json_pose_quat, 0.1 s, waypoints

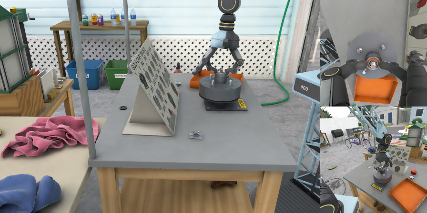R 457 -243 151, 9 7 -99, 79 -61 3, 30, tips 0 -29 158, 30 106 172, 0 25 161, -30 96 176. Base. Camera 1135 708 555, -35 -83 -44, -92 39 -1
{"arm": {"position": [0.457, -0.243, 0.151], "rotation": [0.010, -0.895, -0.442, -0.055], "gripper": 0.030, "thumb": [0.000, -0.029, 0.158], "index": [0.030, 0.106, 0.172], "middle": [0.000, 0.025, 0.161], "ring": [-0.030, 0.096, 0.176]}, "base": [0.000, 0.000, 0.000]}

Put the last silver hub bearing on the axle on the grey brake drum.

{"arm": {"rotation": [0.013, -0.895, -0.443, -0.052], "gripper": 0.032, "thumb": [0.000, -0.030, 0.158], "index": [0.030, 0.107, 0.172], "middle": [0.000, 0.026, 0.161], "ring": [-0.030, 0.095, 0.176]}, "base": [-0.001, 0.000, 0.000]}
